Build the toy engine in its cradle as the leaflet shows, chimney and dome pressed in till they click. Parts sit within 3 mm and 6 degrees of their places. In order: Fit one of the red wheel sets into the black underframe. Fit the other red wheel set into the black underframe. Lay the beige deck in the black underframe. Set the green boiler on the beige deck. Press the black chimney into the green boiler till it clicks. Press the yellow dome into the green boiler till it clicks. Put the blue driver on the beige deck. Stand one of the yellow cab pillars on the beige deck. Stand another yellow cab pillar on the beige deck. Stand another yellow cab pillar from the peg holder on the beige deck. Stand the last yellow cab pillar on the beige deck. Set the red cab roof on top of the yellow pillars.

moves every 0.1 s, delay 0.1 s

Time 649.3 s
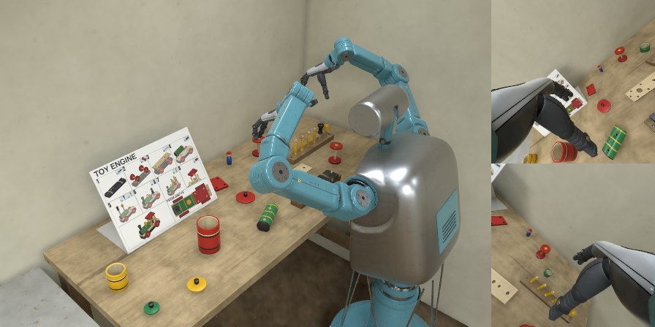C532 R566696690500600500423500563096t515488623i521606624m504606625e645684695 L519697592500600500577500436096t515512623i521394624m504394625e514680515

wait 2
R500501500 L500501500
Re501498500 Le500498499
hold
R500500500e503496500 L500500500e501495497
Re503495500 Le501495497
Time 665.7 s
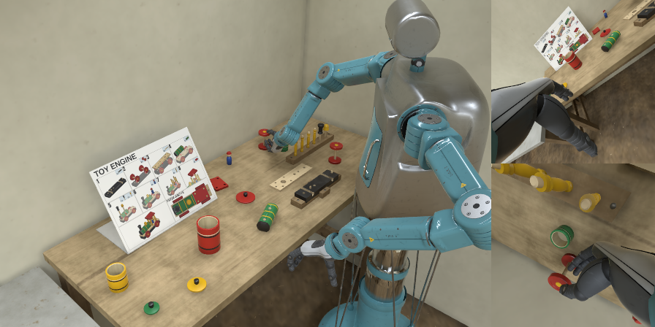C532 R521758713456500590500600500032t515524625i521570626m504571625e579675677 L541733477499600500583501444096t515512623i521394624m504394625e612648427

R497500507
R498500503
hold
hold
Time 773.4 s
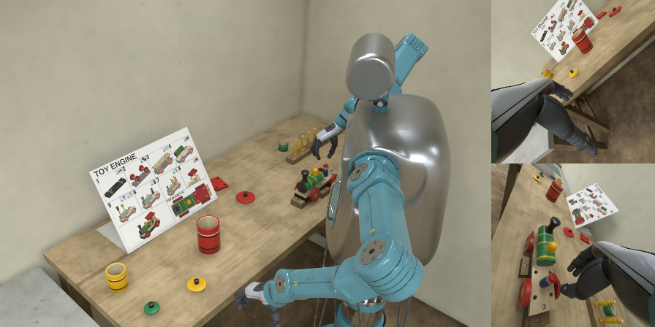C532 R572744649497600502401497485028t515525625i521568626m504568625e639639653 L505750457499600500576501435096t515512623i521394624m504394625e560654401

R478506547499504500500
R478504547500505500500
R478502547501506499500
R477498547501507499500
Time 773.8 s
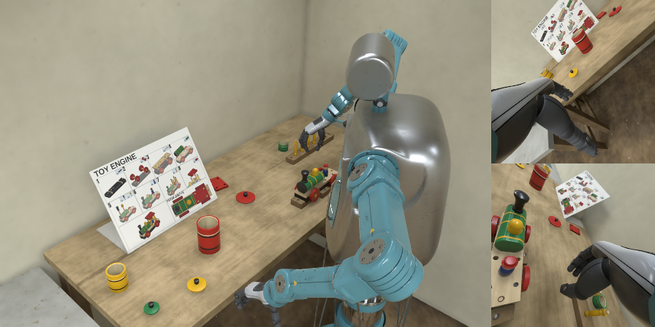C532 R562747671497600500400497492028t515525625i521568626m504568625e620639662 L505750457499600500576501435096t515512623i521394624m504394625e560654401

R477495545500508499500
R479492539500508499500
R483492532500508499500
R489497521500506499500
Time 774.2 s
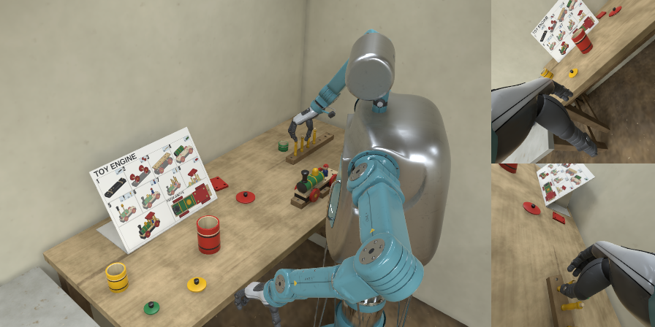C532 R553745687499600500400499502028t515525625i521568626m504568625e611640664 L505750457500600500576501435096t515512623i521394624m504394625e560654401

R495503510500504500500
R498505503
R499503501
R500502501
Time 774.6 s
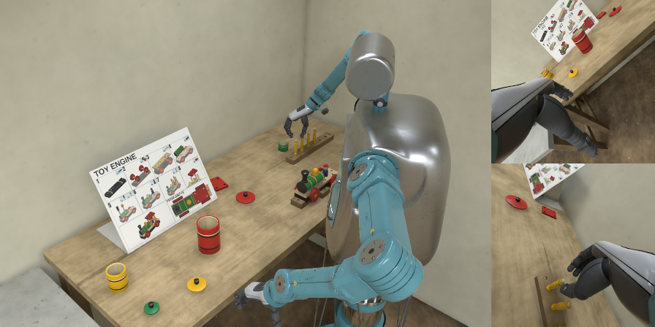C532 R550745693500600499400500508028t515525625i521568626m504568625e608642665 L505750457499600500576501435096t515512623i521394624m504394625e560654401

R500501500
hold
hold
hold
R499505500
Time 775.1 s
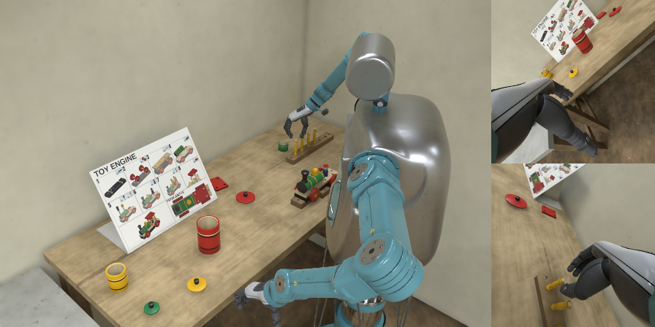C532 R550746693500600500400500508028t515525625i521568626m504568625e608642665 L505750457499600500576501435096t515512623i521394624m504394625e560654401

R499511500
R499515500
R500514500
R500511500
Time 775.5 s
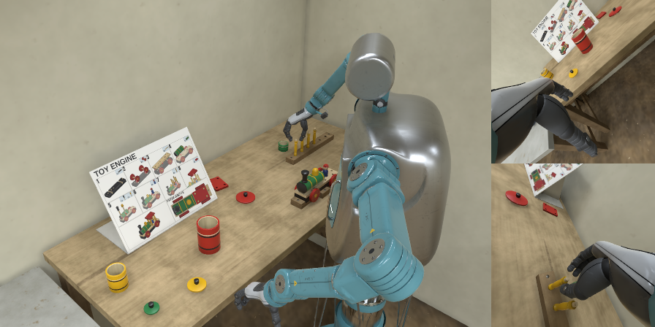C532 R550751693500600500400500508028t515525625i521568626m504568625e608647666 L505750457499600500576501435096t515512623i521394624m504394625e560654401

R500508500
R500506500
R500504500
hold
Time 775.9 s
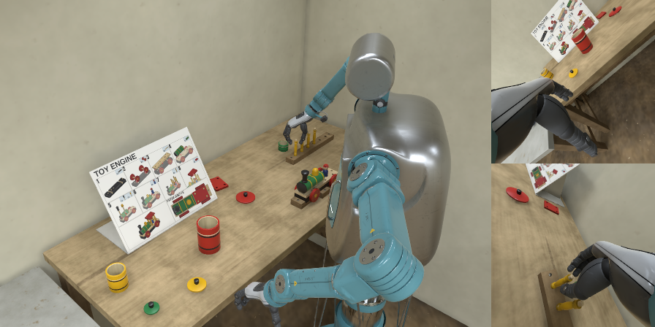C532 R550754693500600500400500508028t515525625i521568626m504568625e608649667 L505750457499600500576501435096t515512623i521394624m504394625e560654401

hold
hold
Rt501510499i501492500m500492501
hold
Rt501508500i500492500m500491501
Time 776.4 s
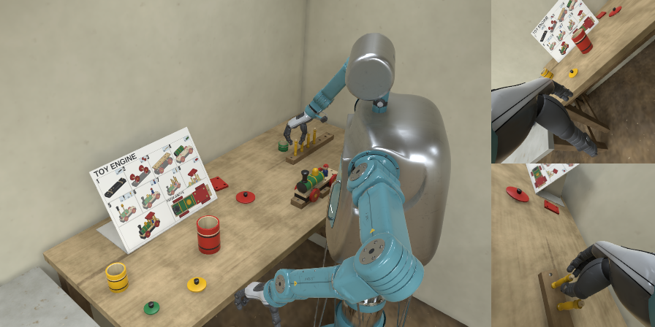C532 R550754693500600500400500508016t515532624i522563626m504562626e608649667 L505750457499600500576501435096t515512623i521394624m504394625e560654401

Ri499494499m500492499
hold
Rt500502500i500496499
Rt500503499i500495499
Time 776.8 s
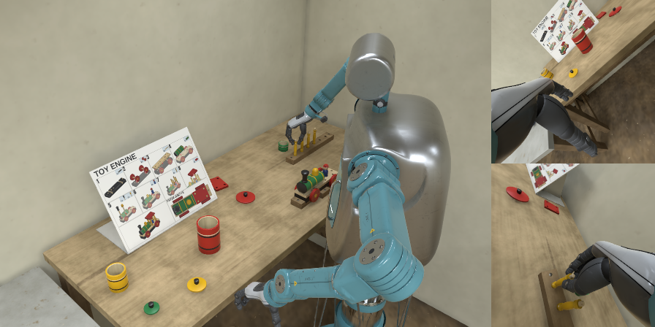C532 R550754693500600500400500508008t516534625i521558625m504555625e608649667 L505750457499600500576501435096t515512623i521394624m504394625e560654401

Rt500505498i500494499
Rt500506498i499493499
Rt501507498
Rt501507498i499494498
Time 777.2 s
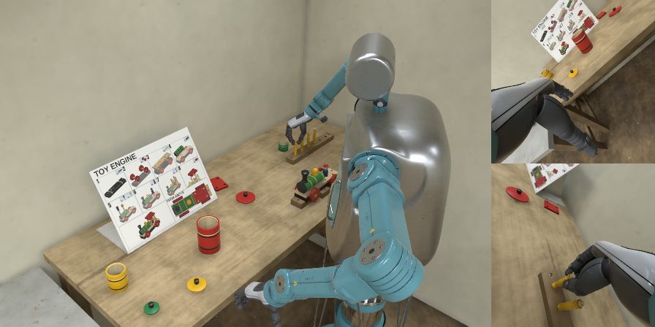C532 R550754693500600500400500508006t515535624i521556626m504555625e608649667 L505750457499600500576501435096t515512623i521394624m504394625e560654401

hold
R500499500
R500493500
R500485499
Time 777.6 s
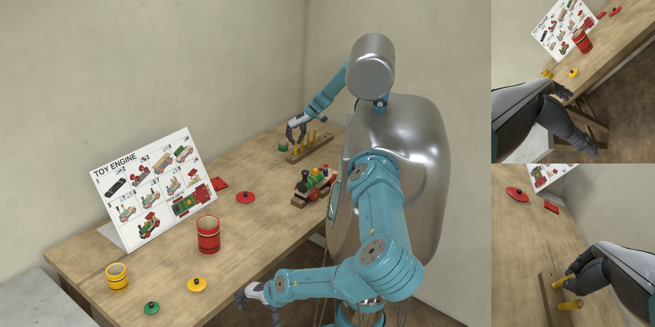C532 R550753693500600500400500508006t515535624i521556626m504555625e608648667 L505750457499600500576501435096t515512623i521394624m504394625e560654401

R501481490500498500500
R503482479500496500500
R505487466500493500500
R507491456500491500500
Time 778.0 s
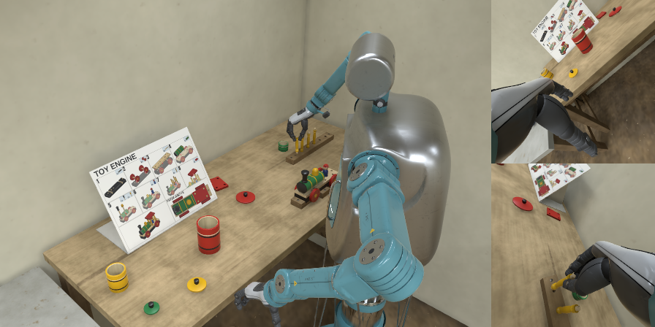C532 R551746685499600500400499502006t515535624i521556626m504555625e611640664 L505750457499600500576501435096t515512623i521394624m504394625e560654401

R510494452500490500500
R512494451499489500500
R514494452499489500500
R516493453499489500500
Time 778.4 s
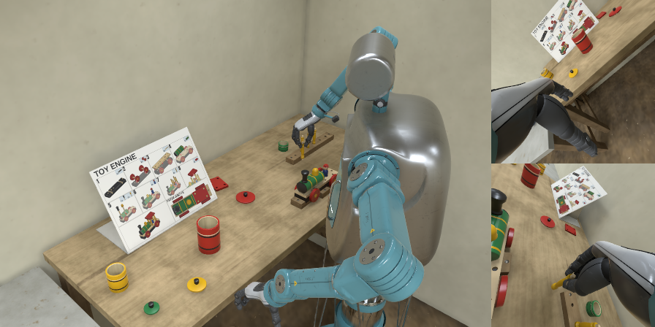C532 R556743664499600500401499487006t515535624i521556626m504555625e619636661 L505750457499600500576501435096t515512623i521394624m504394625e560654401

R518492453500489500500
R519493455500490500500
R518496461499491500500
R516501469499492499500
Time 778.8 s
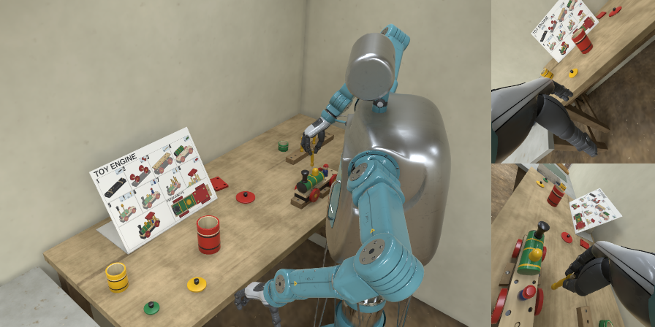C532 R564740646499600500404499473006t515535624i521556626m504555625e628634657 L505750457499600500576501435096t515512623i521394624m504394625e560654401

R510506481499494499500
R504509492
R501508498
hold
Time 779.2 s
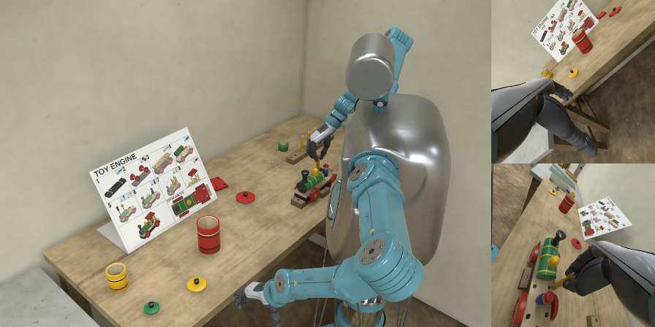C532 R567743641500600500405499468006t515535624i521556626m504555625e629636657 L505750457499600500576501435096t515512623i521394624m504394625e560654401

R500502500
hold
hold
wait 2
R502501500500500502500
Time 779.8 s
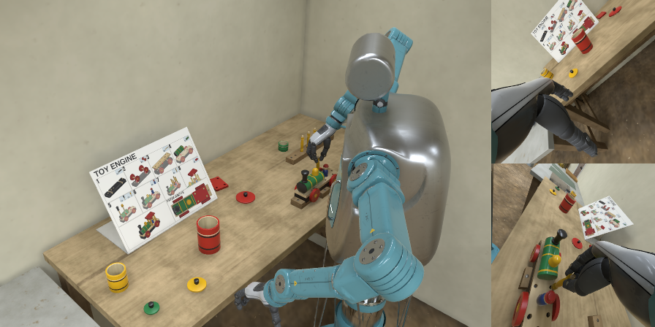C532 R567744641500600499405500468006t515535624i521556626m504555625e629637658 L505750457499600500576501435096t515512623i521394624m504394625e560654401

R503502500499500504500
R503504500499500505500
R502506499499500504500
R500506499
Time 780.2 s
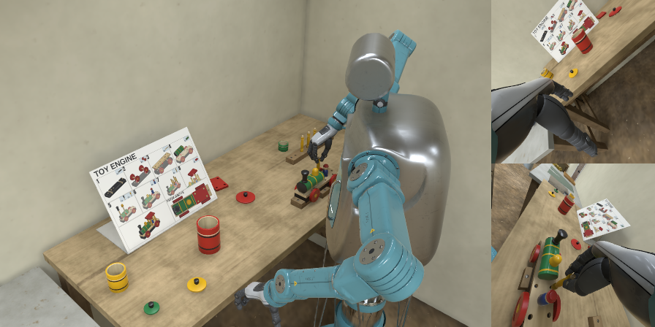C532 R568745640494600498405494468006t515535624i521556626m504555625e634641657 L505750457499600500576501435096t515512623i521394624m504394625e560654401

R500506500
R500506500
R500504500
hold
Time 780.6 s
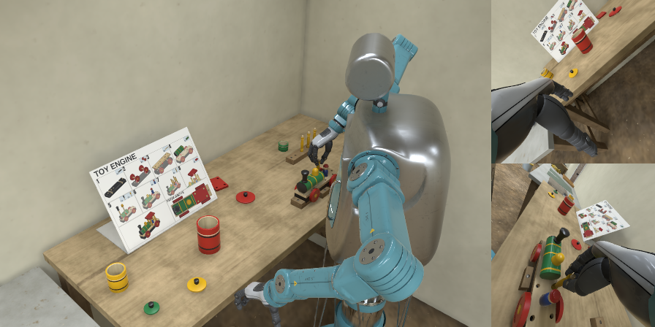C532 R567747640493600498406493468006t515535624i521556626m504555625e634644657 L505750457499600500576501435096t515512623i521394624m504394625e560654401

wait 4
Rt500501500i500500499
Rt500501500i500499500
Rt500499500i500501500m500501500
Rt500498500i500501500m500502500
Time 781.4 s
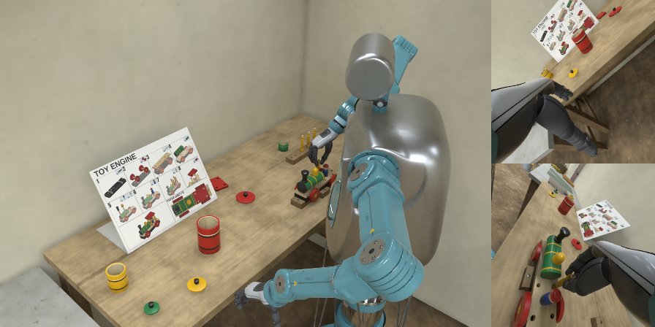C532 R567747640493600498405493468008t514534625i521558626m504555625e634643657 L505750457499600500576501435096t515512623i521394624m504394625e560654401

Rt500498500i500502500m500503500
Rt500497500i500503500m500503500
Rt501496500i500506500m500508500
Rt501498500m500506500
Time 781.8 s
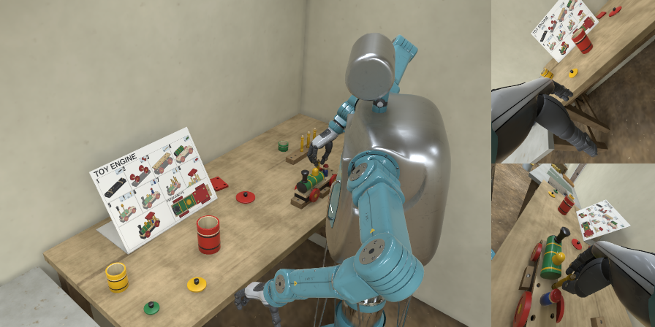C532 R567747640493600498405493468015t514531625i521561626m504560625e634644657 L505750457499600500576501435096t515512623i521394624m504394625e560654401

hold
hold
Ri500500499
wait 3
R500493500t500497500i500502500m500503500
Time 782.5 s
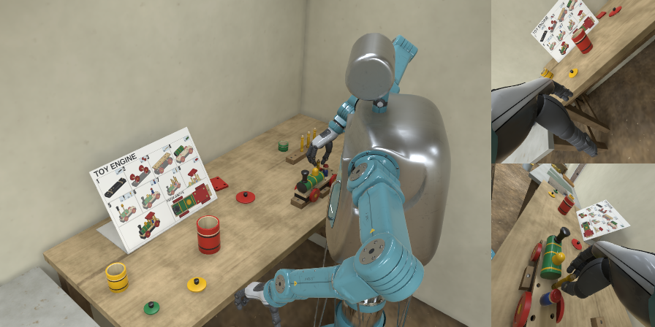C532 R567747640493600498405493468019t515530625i521564625m504564625e634644657 L505750457499600500576501435096t515512623i521394624m504394625e560654401

R500485501i500503501m500504500
R501477502t500497500
R501475506i500501500
R502488522
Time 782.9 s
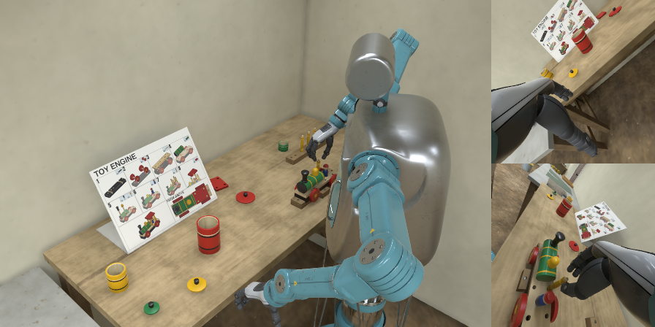C532 R568740641493600498405493468026t515527625i521567626m504567625e634637656 L505750457499600500576501435096t515512623i521394624m504394625e560654401

R503504539500500499500
R502514548500501499500
R499515549500502499500
R497513549501502499500
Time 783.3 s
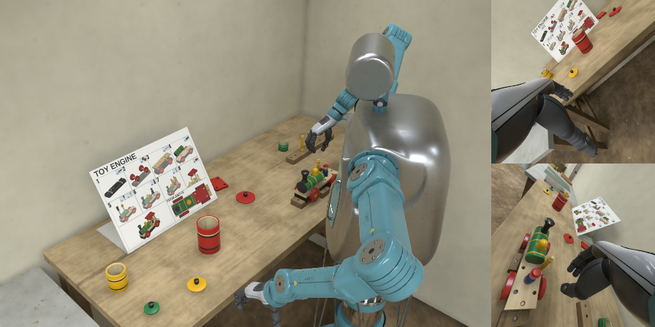C532 R568743660495600498405494469026t515527624i521567625m504567625e625634658 L505750457499600500576501435096t515512623i521394624m504394625e560654401

R495511549501501498500
R492507549501501498500
R490504550501502498500
R488500549
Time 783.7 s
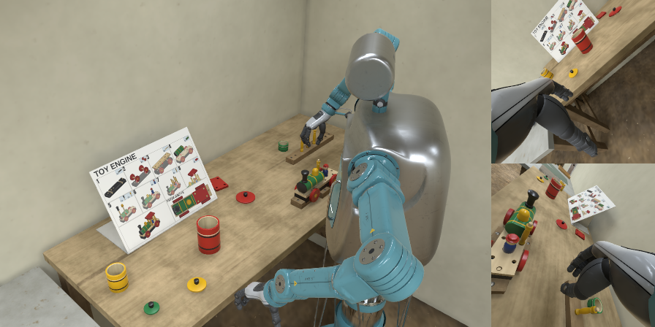C532 R565746678497600499405497470026t515526624i521567625m504567625e619639662 L505750457500600500576501435096t515512623i521394624m504394625e560654401

R487497548501502499500
R486495542501502498500
R487495534
R491499522501501499500
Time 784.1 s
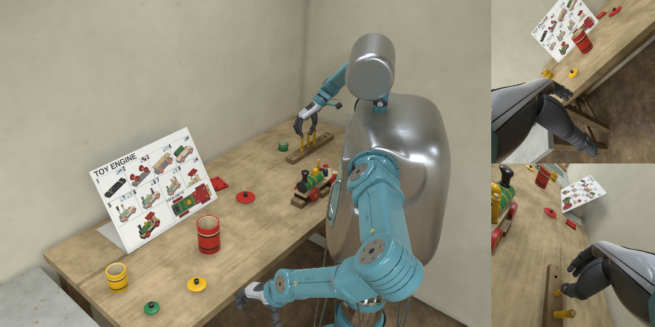C532 R559744698499600499404499473026t515526625i521567625m504568625e612648666 L505750457500600500576501435096t515512623i521394624m504394625e560654401

R495503512
R498505505
R499504501
hold
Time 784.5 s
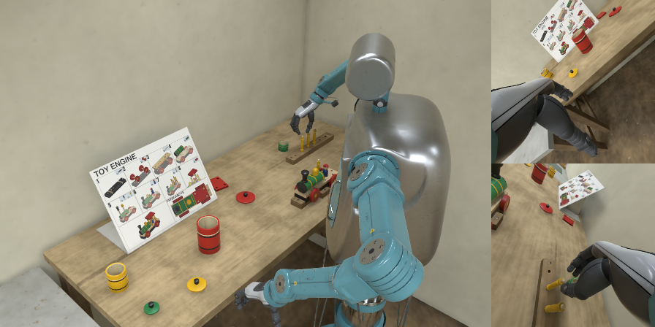C532 R558746701500600499404500473026t515526625i521567625m504568625e611652667 L505750457499600500576501435096t515512623i521394624m504394625e560654401

hold
hold
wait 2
R499506500
R498511500
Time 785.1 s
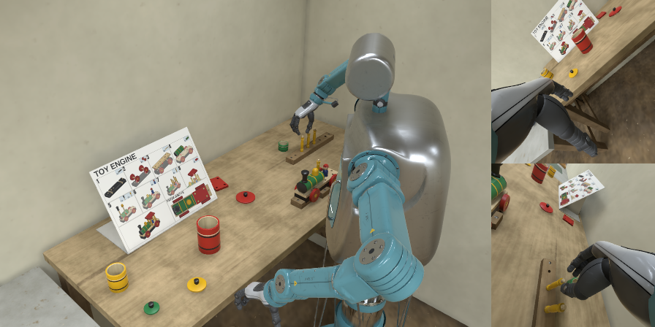C532 R558746701500600500404500473026t515526625i521567625m504568625e611653667 L505750457499600500576501435096t515512623i521394624m504394625e560654401

R499515500
R499514501
R500512500
R500508500
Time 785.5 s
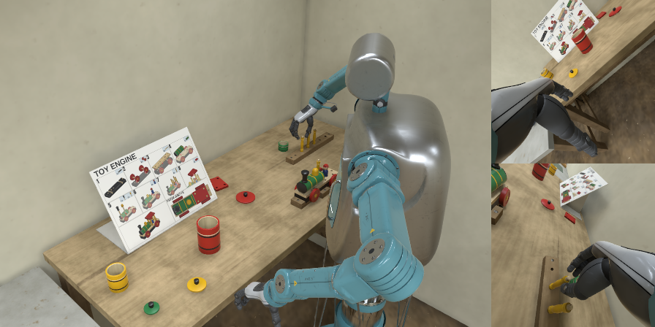C532 R557752701500600500404500473026t515526625i521567625m504568625e611658667 L505750457499600500576501435096t515512623i521394624m504394625e560654401

R500505500
R500503500
R500502500
hold
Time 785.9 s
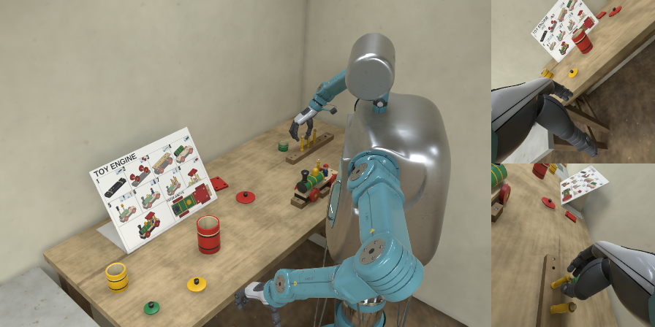C532 R557754701500600500404500473026t515526625i521567625m504568625e612661667 L505750457499600500576501435096t515512623i521394624m504394625e560654401

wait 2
Rt501509500i500492500m500492501
hold
Ri500492500m500491500
Rm500493499
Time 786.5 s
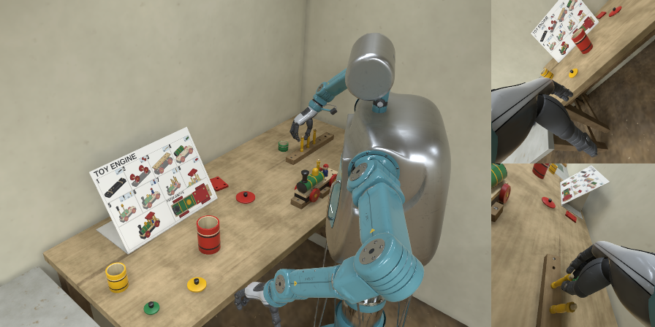C532 R557754701500600500404500473012t516534625i521560626m504561627e612661667 L505750457499600500576501435096t515512623i521394624m504394625e560654401

Ri500495500
Rt500503499i500494499
Rt500505499i500493498
Rt500507498i500493497
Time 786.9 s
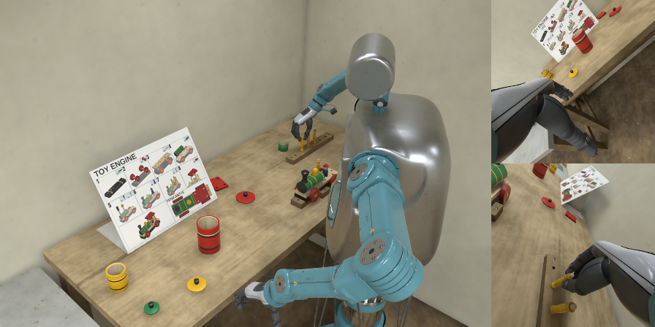C532 R557754701500600500404500473008t515533625i521557626m504555626e612661667 L505750457499600500576501435096t515512623i521394624m504394625e560654401

Rt500508498
Rt501510497i499496498
hold
hold
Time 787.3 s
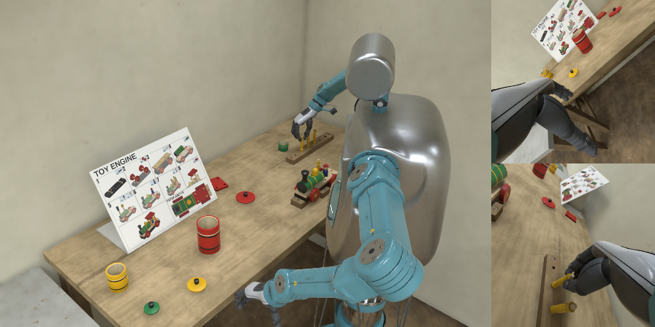C532 R557754701500600500404500473006t514535625i522557625m504555626e612661667 L505750457499600500576501435096t515512623i521394624m504394625e560654401

R500492500
R500482499
R503473494500497500500
R507467487500493500500
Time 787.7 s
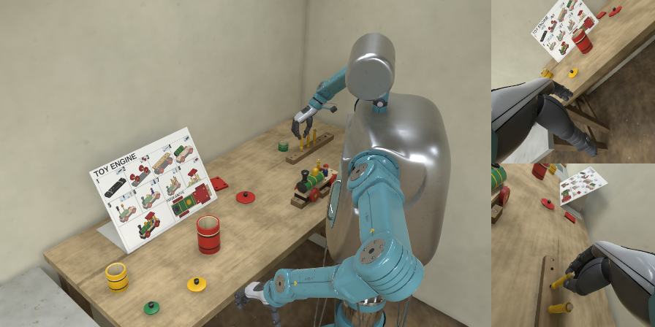C532 R557749701500600500404500473006t514536624i521559626m504555626e611653667 L505750457499600500576501435096t515512623i521394624m504394625e560654401

R511464477500490500500e506458491
R513464467500488500500
R514467460500486500500
R515470457499485500500
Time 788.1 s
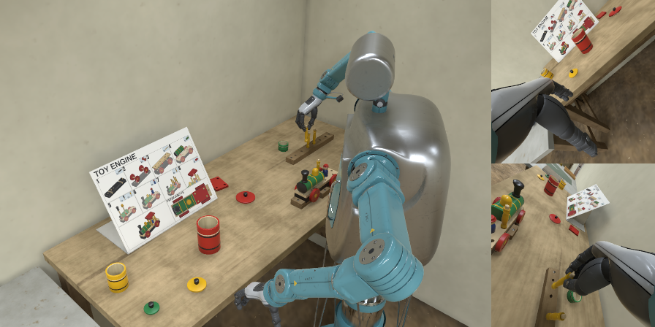C532 R562734690500600501409500459006t514536624i521559626m504555626e614635662 L505750457499600500576501435096t515512623i521394624m504394625e560654401

R514473455499485500500
R514476454499485500500
R514479452499483499500
R514482451499482499500
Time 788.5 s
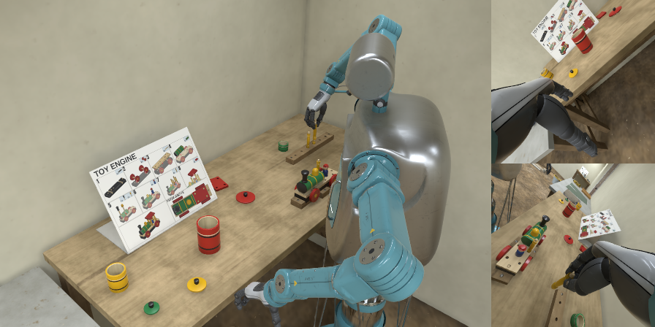C532 R569723671499600501420500440006t514536624i521559626m504555626e618621653 L505750457499600500576501435096t515512623i521394624m504394625e560654401

R512487452499481500500
R510491455499481500500
R508497458499481500500
R505502462499481499500
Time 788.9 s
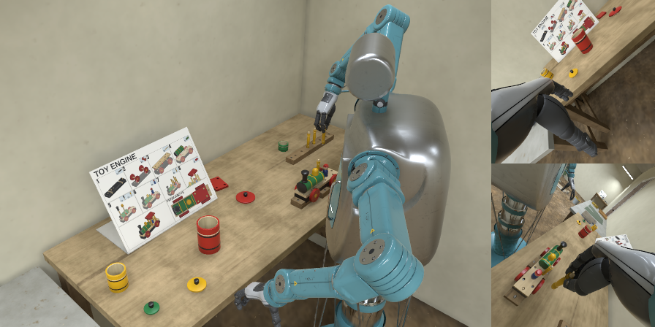C532 R574718652499600501439500421006t514536624i521559626m504555626e620613647 L505750457499600500576501435096t515512623i521394624m504394625e560654401

R503509467499481499500
R501517472499481500500
R499528477499482500500
R497536483500483500500
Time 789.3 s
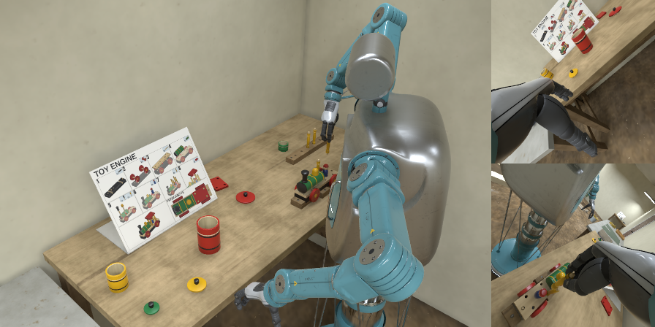C532 R575723638500600500463500407006t514536624i521559626m504555626e614617652 L505750457499600500576501435096t515512623i521394624m504394625e560654401

R496540489500486500500
R497539495500490500500
R499529499
R500518499
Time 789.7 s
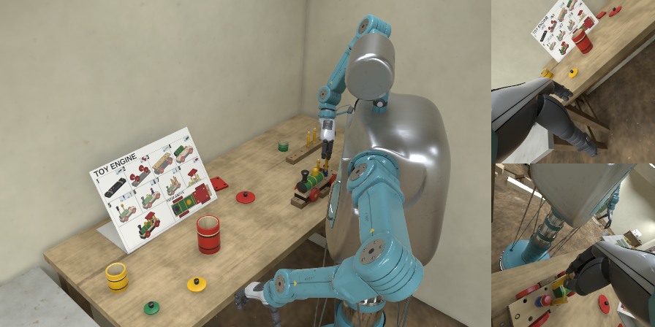C532 R574739634500600499480499402006t514536624i521559626m504555626e607630661 L505750457500600500576501435096t515512623i521394624m504394625e560654401

R499510500
R499506500
hold
hold
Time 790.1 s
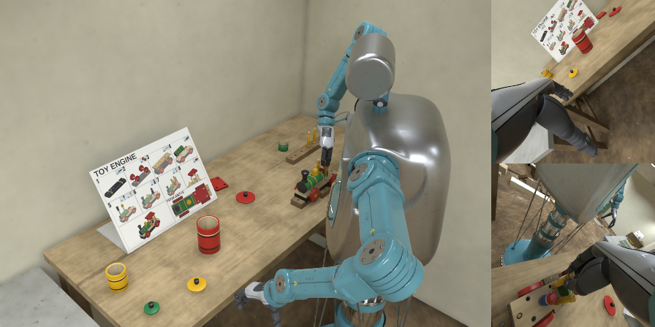C532 R573744634500600500480500402006t514536624i521559626m504555626e606633662 L505750457500600500576501435096t515512623i521394624m504394625e560654401

hold
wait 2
R501501501498500499500
R501503502496500499500
R501505501495500499500
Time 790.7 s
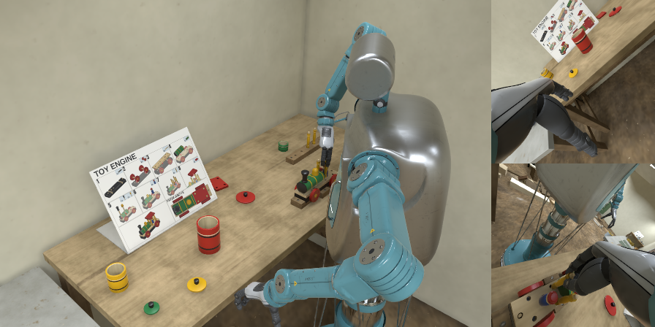C532 R574744634501600497480497402006t514536624i521559626m504555626e607634663 L505750457499600500576501435096t515512623i521394624m504394625e560654401

R501506501496500499500
R500506500
R500506500
R500505500
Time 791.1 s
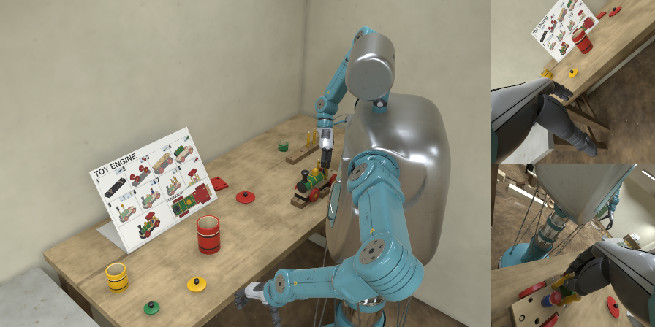C532 R574747634502600493480494402006t514536624i521559626m504555626e607638664 L505750457499600500576501435096t515512623i521394624m504394625e560654401

R500504500
hold
hold
hold
hold
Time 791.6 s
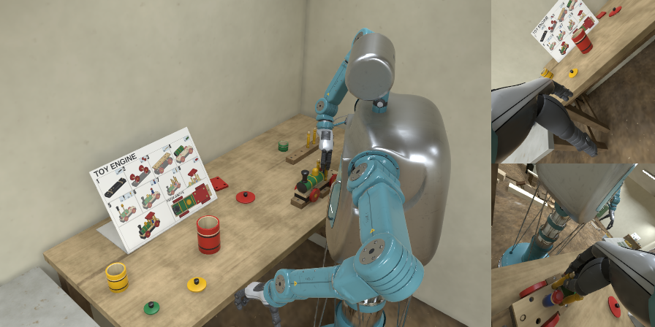C532 R574747634502600494480494402007t514535624i521559626m504555626e607639664 L505750457499600500576501435096t515512623i521394624m504394625e560654401

hold
Rt500499500i500499500
Rt500501500i500499500
Rt500499500i500501500m500501500
Rt500499500i500502500m500502500
Rt500498500i500502500m500503500
Rt500497500i500503500m500504500
Rt501496500i500504500m500508500
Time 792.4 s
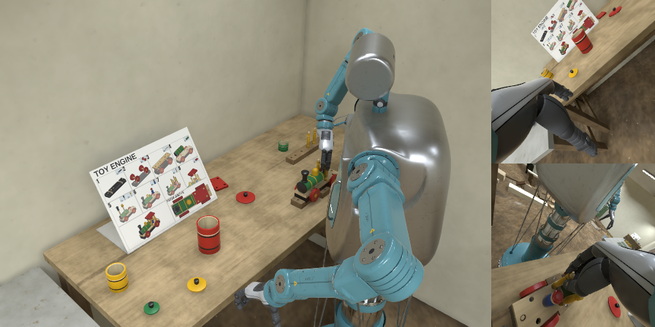C532 R574748634502600494480494402011t514533624i521561626m504557625e607639664 L505750457499600500576501435096t515512623i521394624m504394625e560654401

Ri500503499m500506500
Rt501498500i500501499
hold
hold
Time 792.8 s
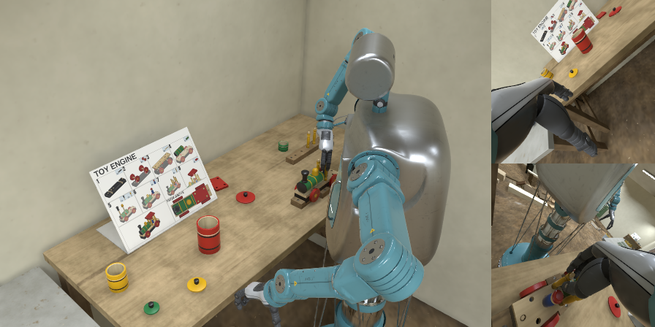C532 R574748634502600494480494402019t515530624i521564625m504564625e607639664 L505750457499600500576501435096t515512623i521394624m504394625e560654401

hold
R500493500t500496500i500503500m501504500
R500485501
R501477502500501500500
R502475506500504500500
